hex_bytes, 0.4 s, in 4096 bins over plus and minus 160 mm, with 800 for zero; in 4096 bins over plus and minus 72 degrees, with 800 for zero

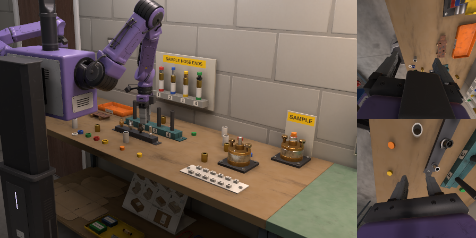R -140 516 1636, 1 100 -1, 25 0 97, 46. L -633 339 2015, 0 100 0, 86 1 51, 94. Base. Camera 646, 1 30 95, 100 -2 0

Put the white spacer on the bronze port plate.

CB988988180780162C824800800800800800800000800800800
